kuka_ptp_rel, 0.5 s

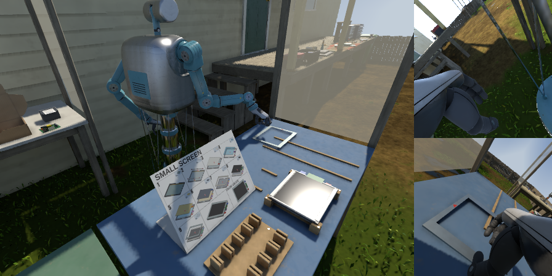R joints 15 -2 42 82 -42 -63 64, 365 -544 902, 13 -6 -99, -10 -99 5, 22, tips 16 21 106, 17 72 107, 7 44 74. L joints -39 26 -24 82 -84 -11 103, 90 256 733, 0 0 -100, -98 21 0, 40, tips 15 -19 125, 21 -75 125, 4 -75 126. Torso joints 498. Base. Camera -843 -1042 1552, 67 55 -50, 62 -79 -4

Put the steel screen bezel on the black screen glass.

R: PTP_REL {A1 -3.41, A2 7.64, A3 -10.07, A4 -11.84, A5 3.69, A6 2.37, A7 14.50}
R: GRIP(22.2)
L: PTP_REL {A1 -0.01, A2 0.01, A3 0.01, A4 0.02, A5 0.09, A6 0.00, A7 -0.08}
L: GRIP(40.8)
